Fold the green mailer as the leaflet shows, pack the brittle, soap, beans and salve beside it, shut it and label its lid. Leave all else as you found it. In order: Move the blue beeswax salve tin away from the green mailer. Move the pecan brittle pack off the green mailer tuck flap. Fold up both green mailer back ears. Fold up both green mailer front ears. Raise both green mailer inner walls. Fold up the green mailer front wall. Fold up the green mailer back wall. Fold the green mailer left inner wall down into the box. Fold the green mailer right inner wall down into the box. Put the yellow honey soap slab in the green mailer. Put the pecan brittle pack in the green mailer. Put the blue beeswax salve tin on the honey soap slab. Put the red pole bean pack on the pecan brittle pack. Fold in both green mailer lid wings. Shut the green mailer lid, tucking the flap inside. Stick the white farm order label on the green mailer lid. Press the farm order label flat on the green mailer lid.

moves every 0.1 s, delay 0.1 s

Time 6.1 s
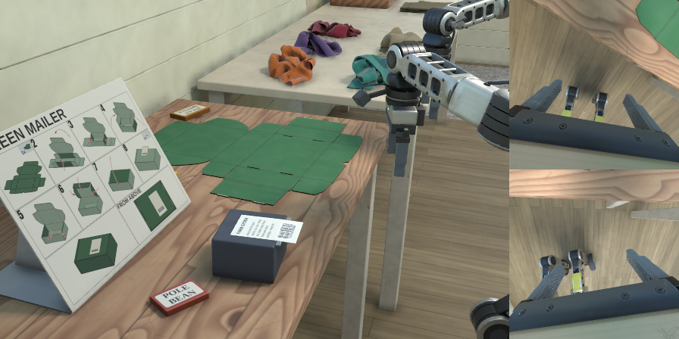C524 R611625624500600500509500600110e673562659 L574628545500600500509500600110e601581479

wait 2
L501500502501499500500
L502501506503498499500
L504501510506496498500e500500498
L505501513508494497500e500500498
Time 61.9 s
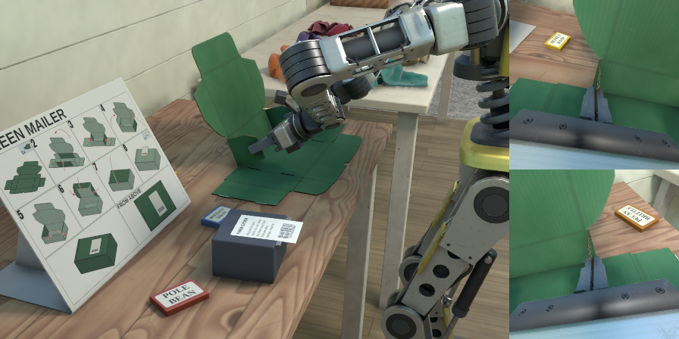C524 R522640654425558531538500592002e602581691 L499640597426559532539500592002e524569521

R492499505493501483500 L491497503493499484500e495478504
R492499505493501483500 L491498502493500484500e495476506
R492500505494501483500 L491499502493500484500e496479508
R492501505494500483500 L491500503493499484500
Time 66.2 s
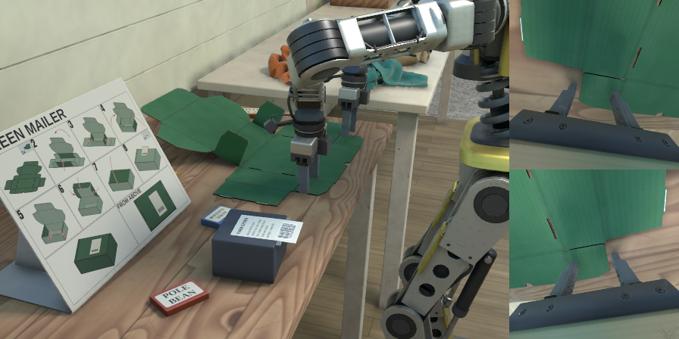C524 R565652651495599489538512592059e618571702 L532652569504599511538488592060e527560502

R499504496 L501503504
R498501495 L502501505
R497501493 L502501506501500499500
R497501493 L503501507
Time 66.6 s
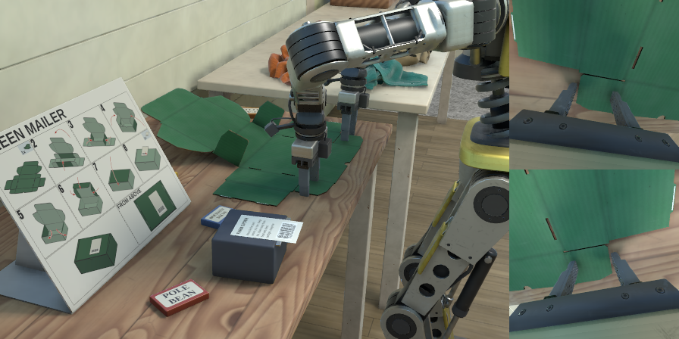C524 R565653649496599490538511592060e616572701 L533653570504599511538489592060e526560503

R497500493499500501500 L503500506
R498496494 L503496506
R498491494 L503490507e498492503
R497485492e497492502 L503484508e499489501
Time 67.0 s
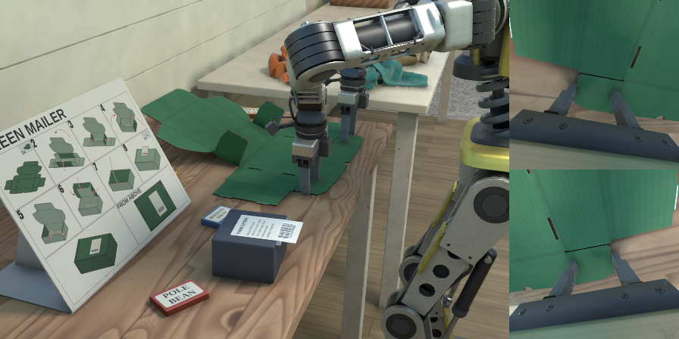C524 R565652649496600491539510592061e616572701 L533651571504599509538490592062e526559504

R496481490 L504481510
R495479487 L505480512
R494479485 L506480514
R494481483 L507481516
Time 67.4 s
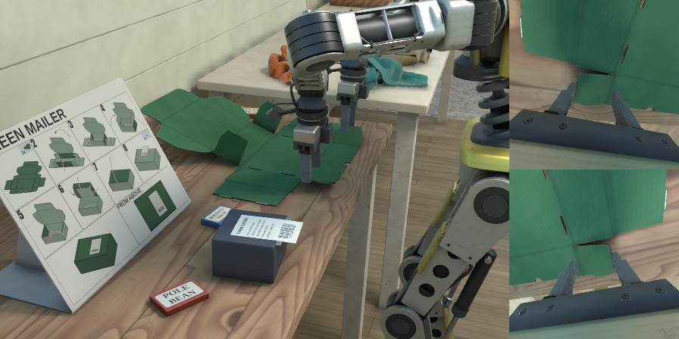C524 R564643646496600492539509592061e614568701 L534643573504600509538490592062e525555505

R494486484 L507486515
R498498493 L503497507
R502509502 L499509497
R504518508 L496518490
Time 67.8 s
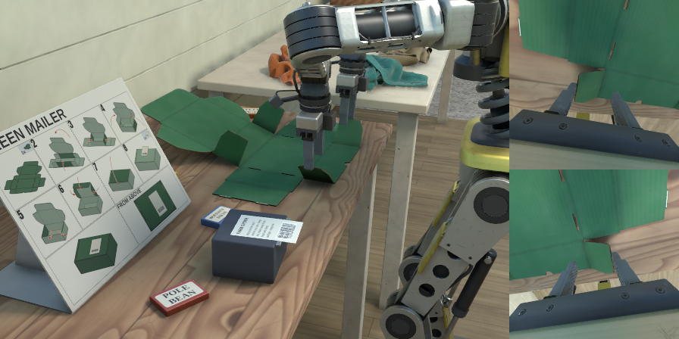C524 R563641645496600491538510592061e613568701 L535641575504599510538490592061e525554505

R505521510 L496521489
R504517510 L496517489
R504511510 L496511490
R503505507 L497506493
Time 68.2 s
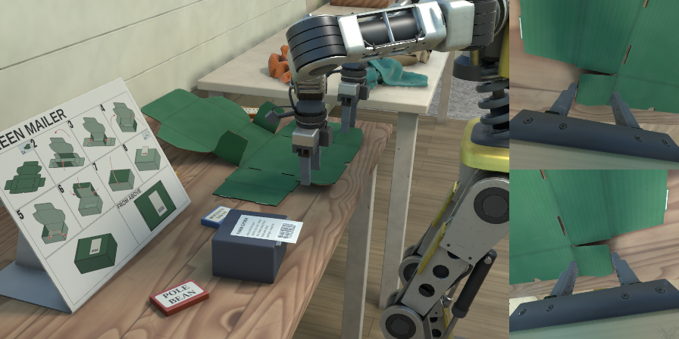C524 R565648649495599489538512592059e617570702 L533647570505599511538488592060e527557501

R501502503
hold
hold
R500506498 L501506502
R499511495 L502511504
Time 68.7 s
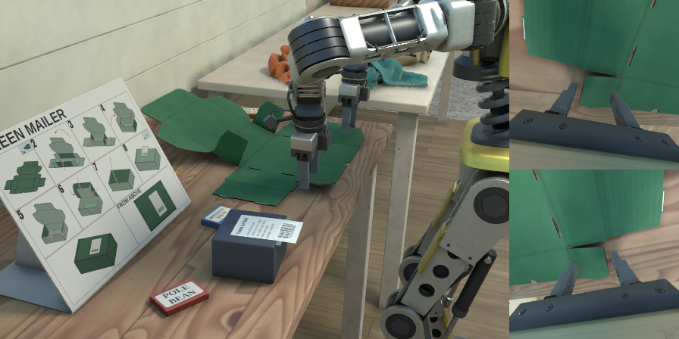C524 R565648650495599489538512592059e618570702 L532648569505599512538488592060e527558501

R497510493 L502510507
R496504492 L503504508
R497495492 L503495508e497497507
R497488493 L503487507e497490506
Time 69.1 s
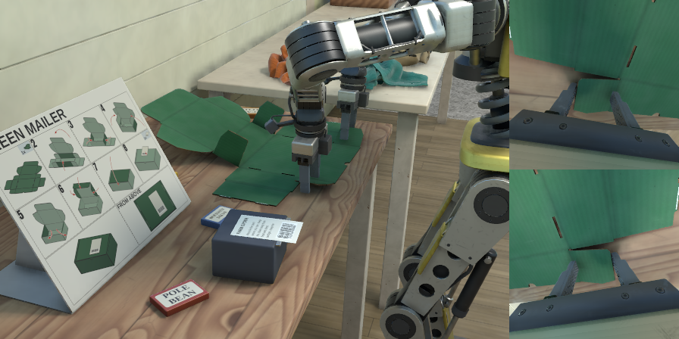C524 R564651647495599490538511592060e615572701 L533651572505599511538488592061e526559504

R496483490 L504483509e497489505
R495482488 L505482511e498494505
R495482485 L506482514e497494509
R494483484 L506483515e497495511
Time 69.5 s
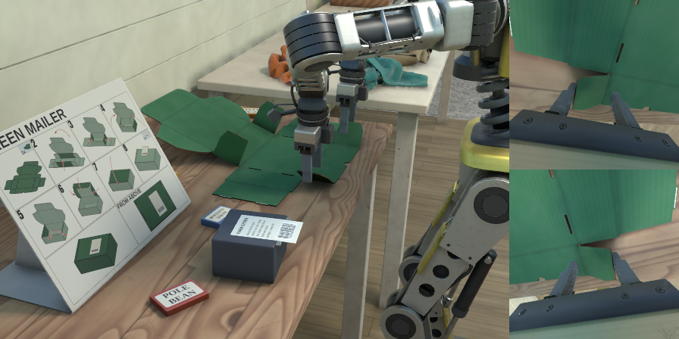C524 R563644644495599490538511592060e612570700 L535644576505599511538488592060e525556507

R494487485 L506487515e496494511
R494491486 L506491513e497498512
R496500489 L505496511e497500510
R496508491 L504500510501500500500
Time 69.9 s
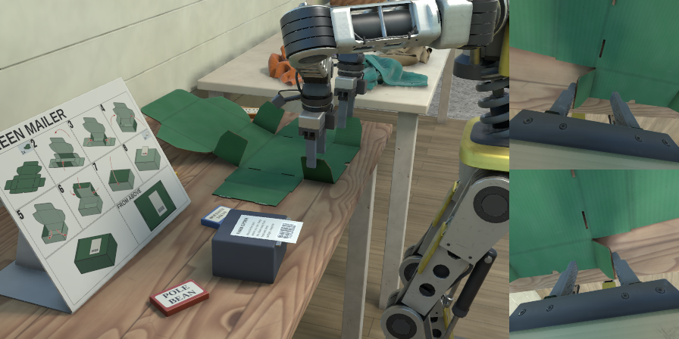C524 R560639638495599489538512592060e607569698 L538639582505599511538488592060e523554511

R497517491 L504503509
R495519489 L503502510502500499500
R496519490 L504502509504500498500
R497514492e492506493 L504501510508500497500
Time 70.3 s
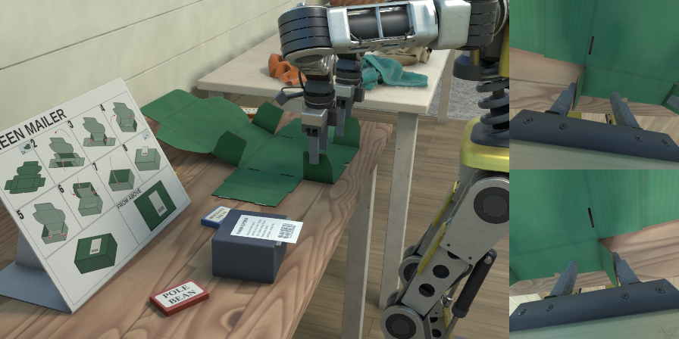C524 R559646634495599489538512592060e603574695 L539640585506599513538486591060e523556514

R498508496 L506500514512500495500
R499503499 L507500516516500493500
L507504517517500493500
R500498499 L507507517516500494500
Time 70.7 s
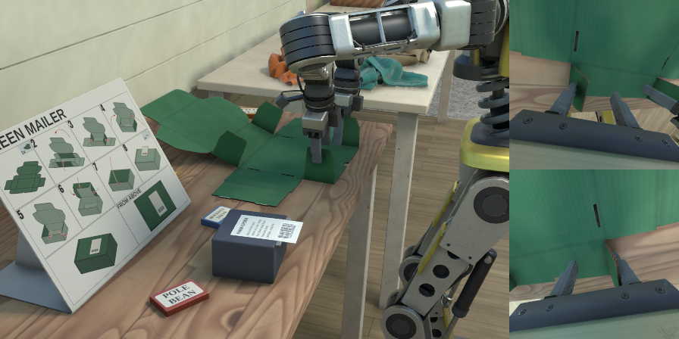C524 R558649632495599489538512592060e602575694 L542640591513594531536466587060e525560508

R500491499498500501500 L506512517512500495500
R499483499495500502500 L506516515508500497500
R498479498493500503500 L505517511504500498500
R498480495491500504500 L503514506502500499500
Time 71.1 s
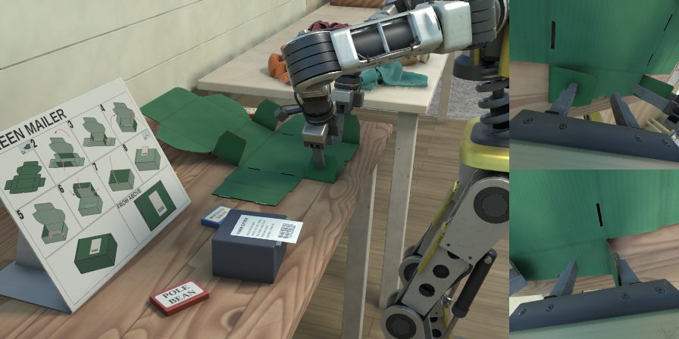C524 R558645632493599485538517591060e605573696 L544645598519587545534451580060e526567509

R496487490488500505500 L501509502
R494495485485500506500
R493503484485500506500
R493507485486500506500
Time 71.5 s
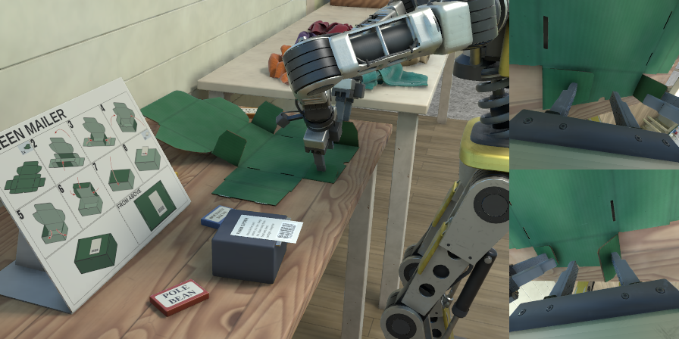C524 R556640627485593467536536586060e611574699 L545647599519587546533450580059e526568509

R493513485489500504500
R494516486493500502500
R496515490497500501500
R498510495e496503497 L500503499
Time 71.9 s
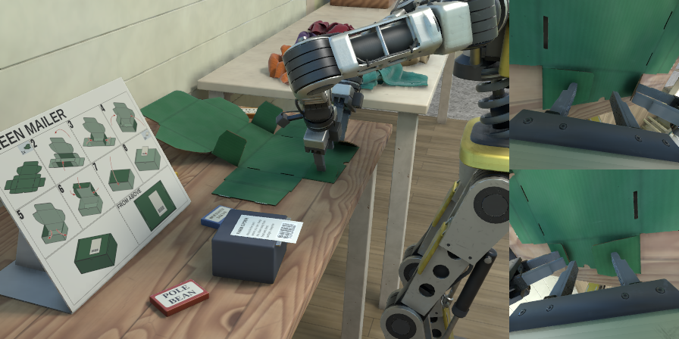C524 R554645621481587455533549580060e611579697 L545647599519587546533450580059e526568509

R501499502501500500500 L499496497499500500500
R503488507503500499500 L498488493498500501500e499488496
R504485512508500496500 L495484488493500503500
R504487516513500494500 L493486485487500505500
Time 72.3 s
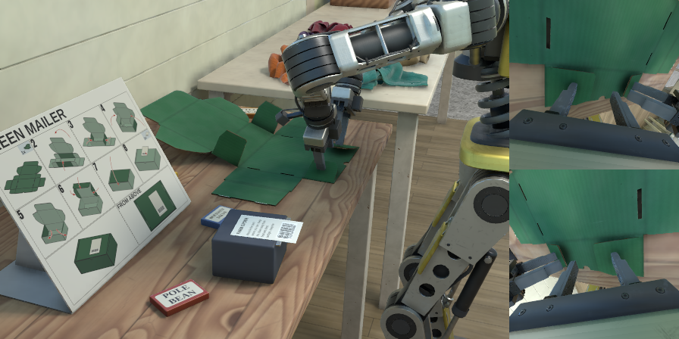C524 R554644622481589457534546582059e611576698 L544644597518588544534453581060e525563508

R501494523517500493500 L486493483483500507500
R497499531518500493500 L477498481482500507500
R491500538517500493500 L467500480483500507500
R486500543515500494500 L460500479485500506500
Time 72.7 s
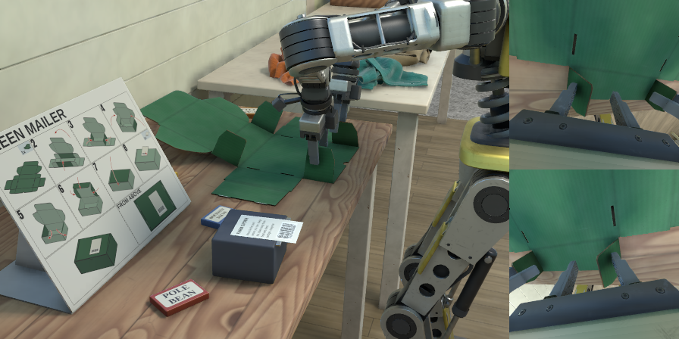C524 R554641633491598480537522590059e605571697 L536641589509597521537477590060e523557513

R484501547510500496500 L455501478489500505500e499490501
R485503549505500497500 L454503475494500503500e501492494
R491505552e514492509 L457505469498500501500
R497506553500500501500e521492511 L460506464501500499500
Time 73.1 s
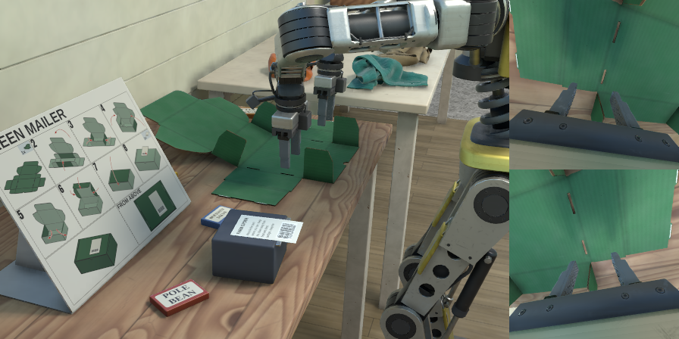C524 R548642653497600492538508592059e607568699 L518642580503600508538491592060e524554510

R501506553498500502500 L463507462502500499500
R502507550 L465507463502500500500
R500506541499500501500 L471506470
R500504529499500501500 L480504478501500500500
